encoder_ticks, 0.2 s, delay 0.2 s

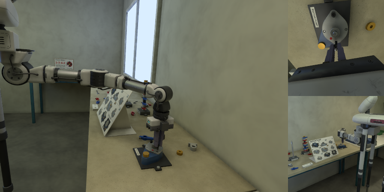R joints 12 89 93 55 -91 -86 -151, 758 -428 90, 0 0 -100, 100 -10 0, 11. Torso joints 664. Base. Camera 329 -983 456, 51 83 -22, 86 -50 7
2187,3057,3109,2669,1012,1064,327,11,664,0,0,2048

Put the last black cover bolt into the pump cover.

2189,3047,3111,2666,1019,1072,329,0,664,0,0,2048
